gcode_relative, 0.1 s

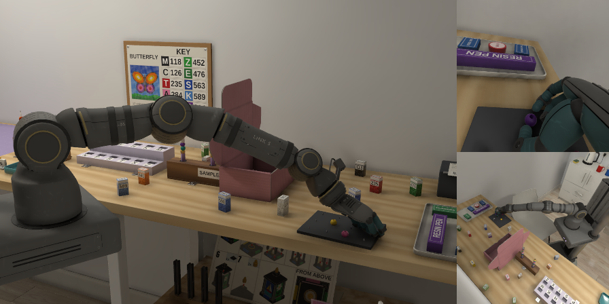R 669 -334 8, 53 -1 -85, -1 -100 0, 14, tips 14 21 91, 15 58 92, 5 36 62. Base. Camera -170 -1005 498, 54 80 -28, 83 -56 -1

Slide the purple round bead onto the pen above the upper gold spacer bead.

G91 G1 X0.0 Y0.0 Z0.0 A0.0 B0.0 C0.0 S9.4
M100 (thumb) 0.0 2.6 0.0
M100 (index) 0.0 -2.5 0.0
